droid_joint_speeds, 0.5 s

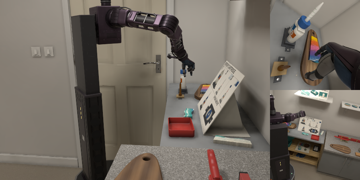R joints 77 63 -112 106 -147 41 -125, 487 -265 1001, 1 -18 -98, 95 30 -4, 39, tips 12 4 104, 13 75 106, 6 36 62, -8 34 55, -18 33 50. Torso joints 856. Base. Camera -507 -1540 1330, 42 87 -26, 90 -44 -3

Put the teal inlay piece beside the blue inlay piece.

[-0.17, 0.19, 0.00, -0.01, -0.21, 0.42, 0.30, 0.51, 0.000, 0.000, 0.000, 0.000, 0.000, 0.000, 0.000, 0.000, 0.000, 0.000, 0.000, 0.000, 0.000, 0.000, 0.000, 0.000, 0.000, 0.000, 0.000]
